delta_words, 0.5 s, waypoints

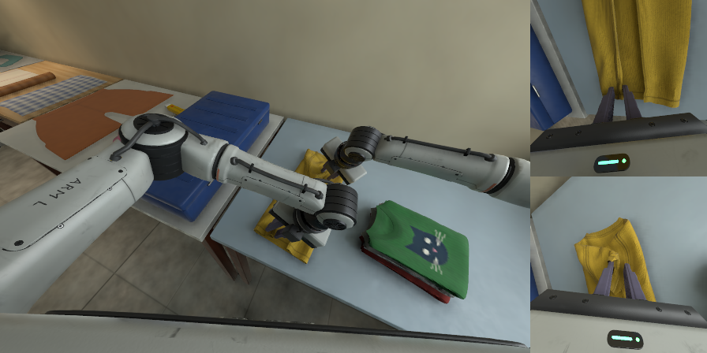R 225 478 419, 5 89 45, 54 36 -76, 24. L 26 490 209, -36 91 22, 77 42 -48, 20. Base. Head 3 50. Camera 1314, 0 76 64, 100 0 0

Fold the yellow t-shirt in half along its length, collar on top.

R right 4 up 9 near 15 tipnear 4 cw 1 tipright 1 close 1 L right 11 up 7 near 7 tipnear 3 tipright 5 close 1 B500500500 E500499
